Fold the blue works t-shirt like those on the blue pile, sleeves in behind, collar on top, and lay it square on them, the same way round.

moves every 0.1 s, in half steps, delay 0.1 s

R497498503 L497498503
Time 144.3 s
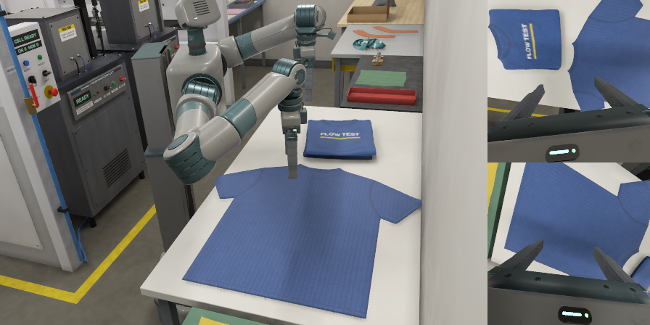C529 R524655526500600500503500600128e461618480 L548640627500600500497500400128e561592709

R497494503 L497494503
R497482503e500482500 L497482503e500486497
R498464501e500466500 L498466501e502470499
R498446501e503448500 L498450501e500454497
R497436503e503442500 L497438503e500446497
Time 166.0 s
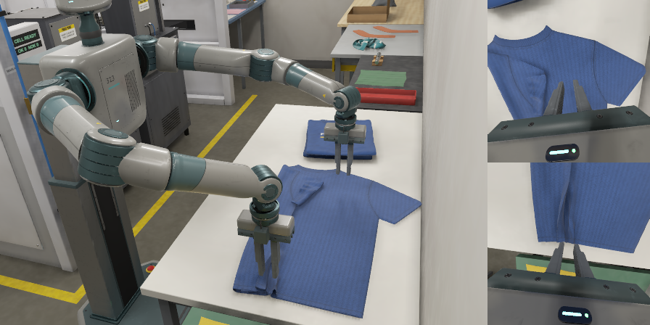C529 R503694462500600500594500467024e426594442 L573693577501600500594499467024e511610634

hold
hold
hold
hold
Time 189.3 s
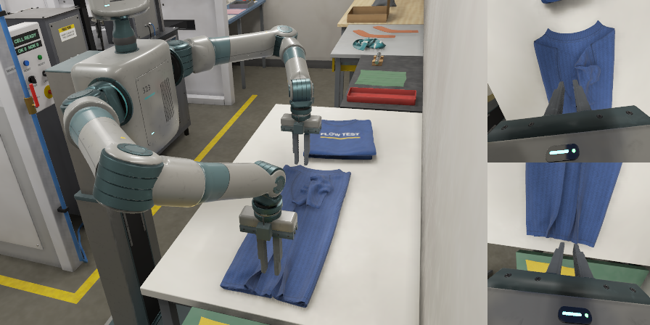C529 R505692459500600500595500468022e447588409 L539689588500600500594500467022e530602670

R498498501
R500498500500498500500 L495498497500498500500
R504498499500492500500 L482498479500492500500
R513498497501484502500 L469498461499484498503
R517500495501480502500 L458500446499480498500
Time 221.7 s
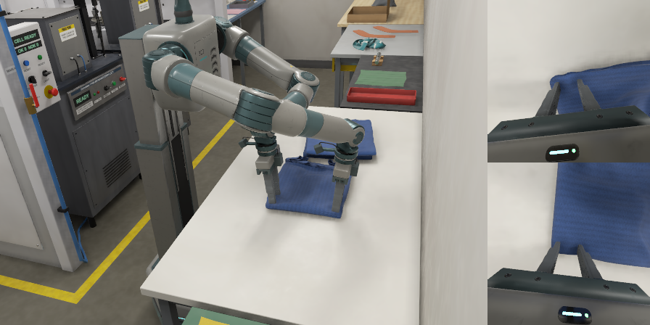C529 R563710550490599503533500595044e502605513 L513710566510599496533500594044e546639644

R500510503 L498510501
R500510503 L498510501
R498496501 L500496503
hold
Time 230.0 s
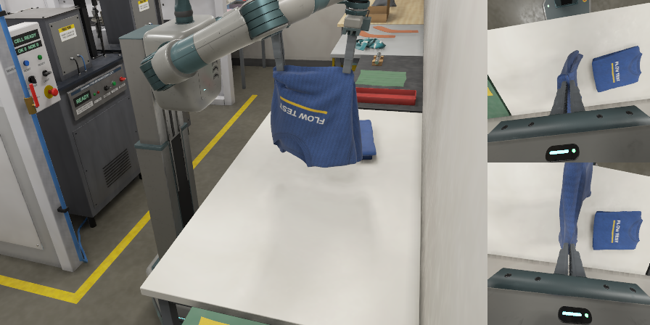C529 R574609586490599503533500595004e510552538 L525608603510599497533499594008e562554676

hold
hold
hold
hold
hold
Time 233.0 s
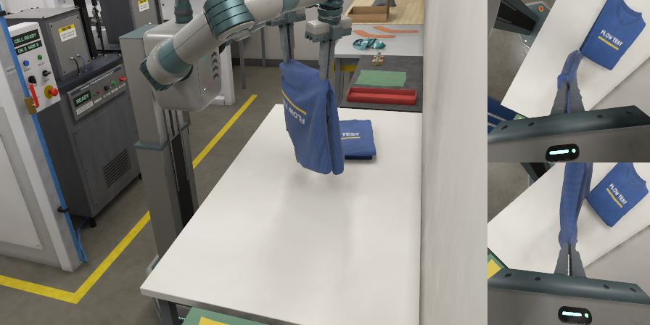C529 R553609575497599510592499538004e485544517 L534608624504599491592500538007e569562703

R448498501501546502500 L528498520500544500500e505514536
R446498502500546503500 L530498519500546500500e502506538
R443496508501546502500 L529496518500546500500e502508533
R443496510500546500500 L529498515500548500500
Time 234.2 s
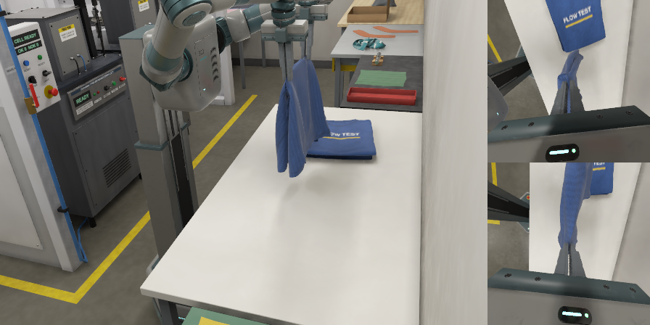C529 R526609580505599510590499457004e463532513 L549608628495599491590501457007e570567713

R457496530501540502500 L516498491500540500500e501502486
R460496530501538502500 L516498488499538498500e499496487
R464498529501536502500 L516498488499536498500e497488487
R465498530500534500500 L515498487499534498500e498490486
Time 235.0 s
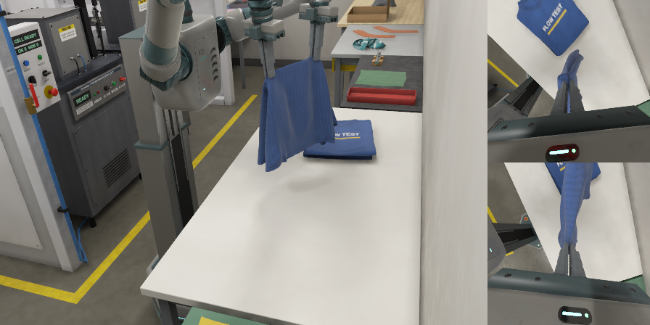C529 R513609590509599507563500422004e457521521 L555608623491599494563501423007e570566708

R477498528500526500500 L505498488499528498500e494482487
R477498528501526502500e504482523 L504498486499526498500
R481498527500526500500e512492514 L502498487500526500500
R483498526500524500500 L504498486500524500500
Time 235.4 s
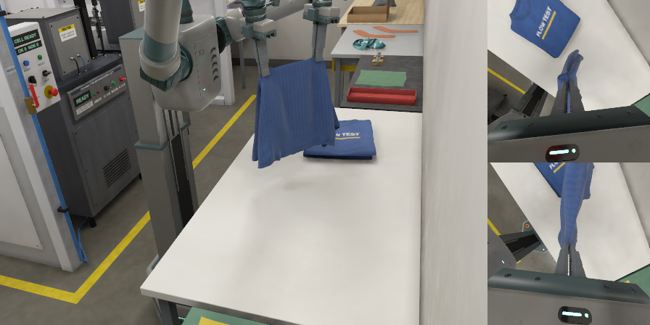C529 R510609595510599505550500413004e456517525 L556608621491599495550500413007e569563705

R484500524500524500500 L504498486500524500500
R484498524501522502500 L501498489500522500500
R487498519501516502500 L498498494
hold
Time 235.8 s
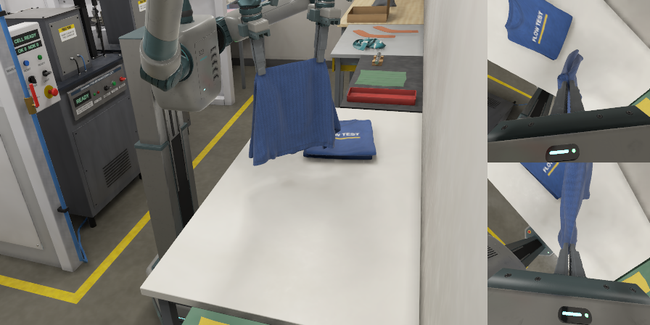C529 R507609598510599504537500407004e456515529 L557608618490599497537501407007e570564702

L497498500499502498500
hold
hold
hold
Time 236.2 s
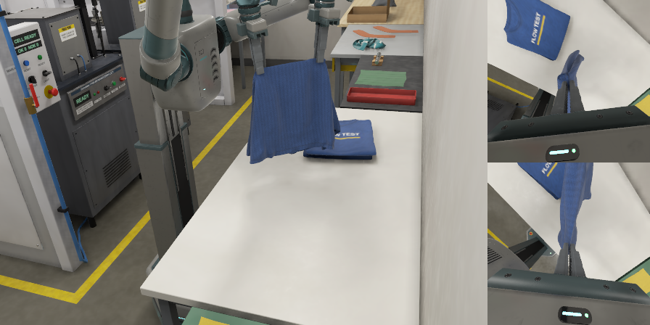C529 R507609599510599504535500406004e456514529 L557608618490599497535500407007e570564702

hold
hold
hold
hold
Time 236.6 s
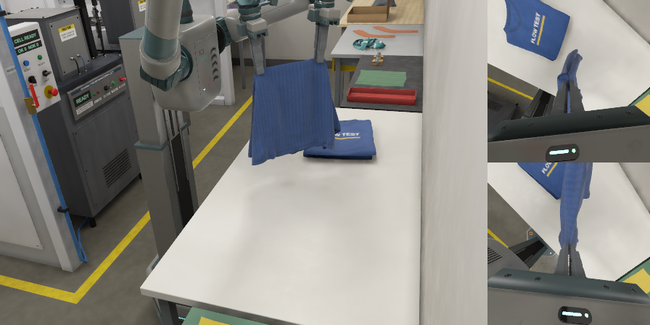C529 R507609599510599504535500406004e456514529 L557608618490599496536500407007e570564702

hold
hold
hold
hold
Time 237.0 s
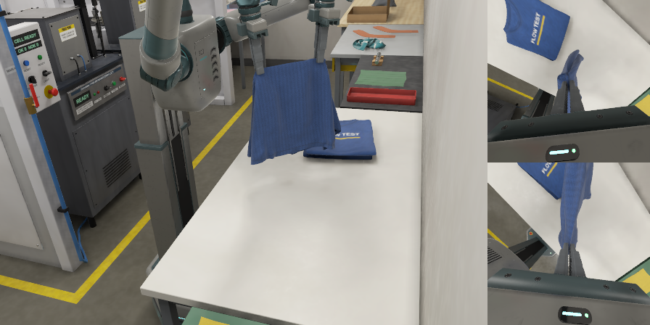C529 R507609599510599504535500406004e456514529 L557608618490599496536500407007e570564702

hold
hold
hold
hold
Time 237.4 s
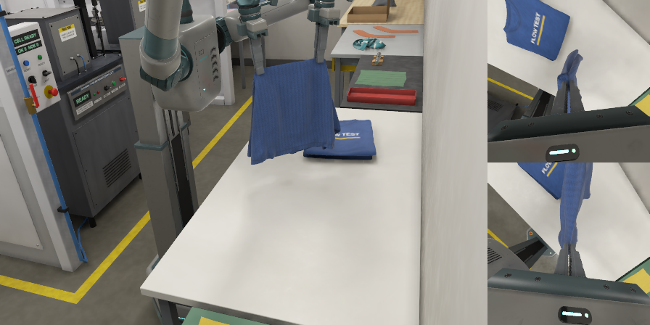C529 R507609599510599504535500406004e456514529 L557608618490599496536500407007e570564702

hold
hold
hold
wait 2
R511498485499496498500 L507498496500496500500
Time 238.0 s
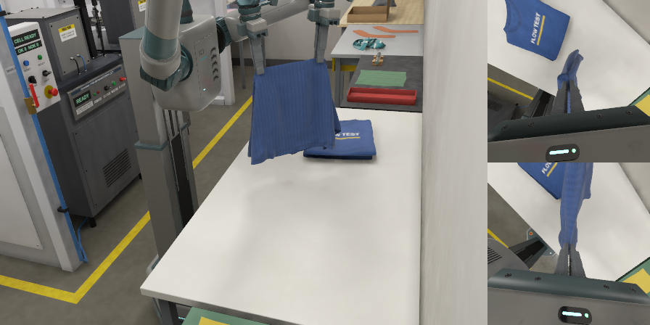C529 R507609599510599504535500406004e456514529 L557608618490599496536500407007e570564702

R523498469499490498500 L516498488500490500500
R536498456500486500500 L522500483500486500500
R539500453500486500500 L524500479502484499500
R540500452500486500500 L523500480502484499500
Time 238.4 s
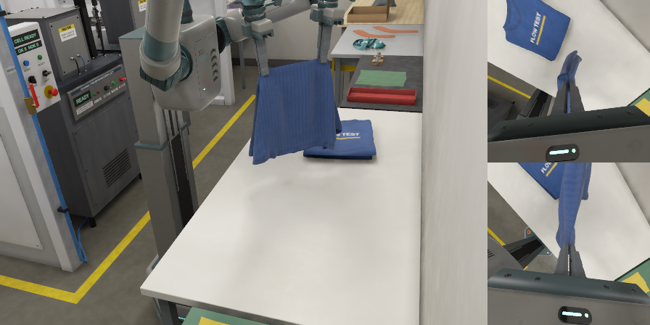C529 R512609593509599505542500409004e457520523 L561609615490599496542501409007e570565700

R537500454499486498500 L524498482500484500500
R538498456499484498500e509530471 L522498483499486498500
R538500456499484498500e510530475 L525500483499486498500
R543500455500484500500e513530475 L525502480499484498500
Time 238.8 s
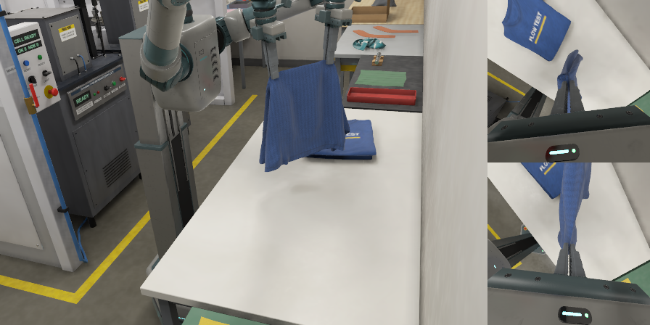C529 R520609584509599506550500414004e459525518 L565609612491599495550501414007e569564697

R543502455500484500500 L527502479500484500500
R544502453500484500500 L527502479500484500500
R544502453499484498500 L527502479500484500500
R544502453499484498500 L528502481499482498500
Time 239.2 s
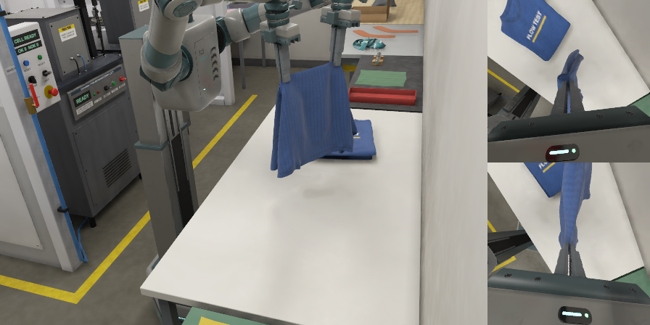C529 R528610576508599507559501419004e461531513 L570610608491599495559501419007e569564693

R546502455499482498500 L527502479499482498500
R548502455499482498500e522526489 L530502479499482498500
R550502454499482498500e525524492 L531502478499482498500
R551502452499482498500e527524495 L533504477500482500500
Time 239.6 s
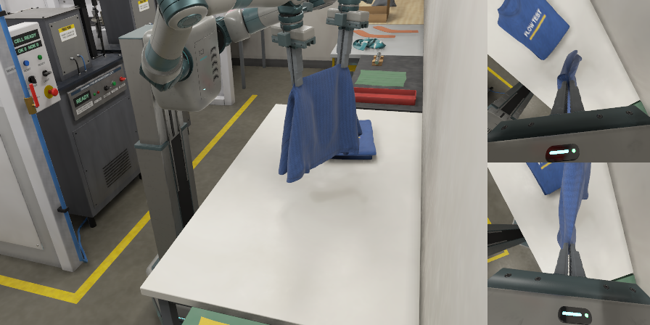C529 R537610567508599508567500426004e464536511 L576610603492599493567501426007e569565689

R551504452499482498500e530528495 L531504475500482500500
R557504450499482498500e534528497 L534504473500482497500
R562504449499484498500e540528500 L537504470500484497500
R569506445499484498500e545528503 L543506467499484498500
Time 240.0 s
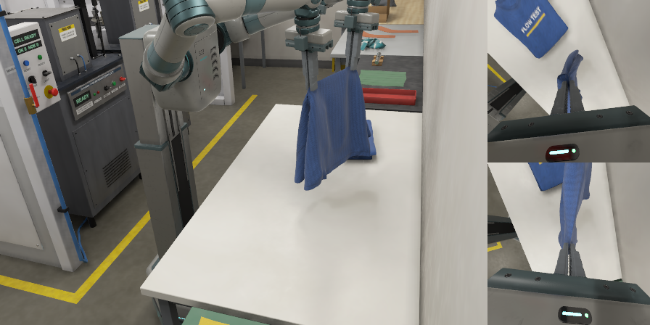C529 R547611558507599508575500433004e468540510 L582611598493599493575501433007e568565683

R573506441499484498500e551528506 L546508465499484498500
R579510439499484498500e556530509 L548510464499484498500
R584510438499484498500e561530515 L549510462499484498500
R582512439499484498500 L551512461499484498500
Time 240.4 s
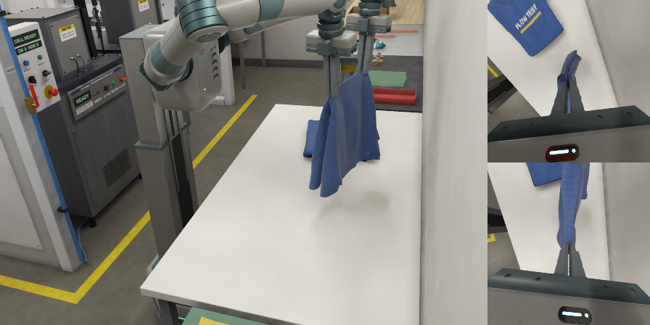C529 R561613547506599509581501441004e477545511 L591613591493599492581501441007e566566674

R582512442499484498500 L548514461499484498500
R576514447499484498500 L545516463500482497500
R570518452499482498500 L540518467500482497500
R558522460497482497500 L536520474500482497500
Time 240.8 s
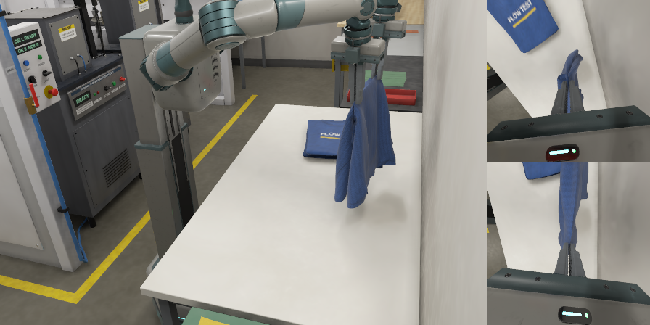C529 R575616537505599510586501449004e487551514 L600617584494599492586501450007e562568663

R545524469497482497500 L527524479499484498500
R527528482497486497500 L515528490499486498500
R510534494499490498500 L504536499499488498500
R491554505 L488554508
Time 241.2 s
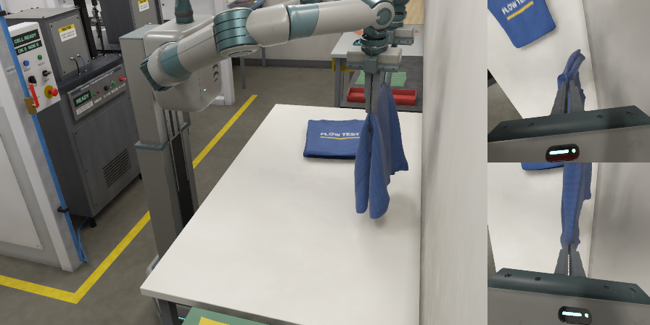C529 R581622533505599510590500457004e492556516 L604622581495599491591501457007e561571658

R478572511500496500500e497526484 L476572515
R466586519e489526478 L465586520
R460588521e486530475 L459590523500500500500
R456582523500500500500 L456582523
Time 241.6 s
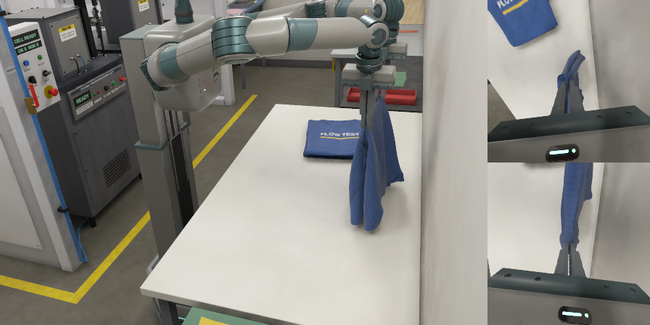C529 R577636535505599510591500459004e490560512 L599636583496599491591500459007e566578667

R453574522 L453576522
R450568525 L450568525
R447564528 L447564528
R444562530 L444560530
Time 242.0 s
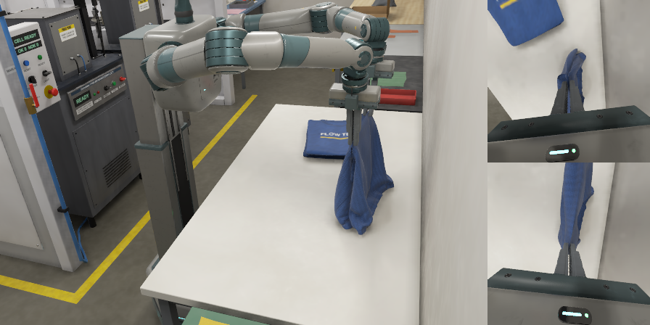C529 R569649538505599510591500458004e485565506 L591649587496600491591500459007e570585675

R441558530 L441558530
R438556530 L438556533
R437554531e483516483 L437556531e509526532
R437554531e485516486 L435554533
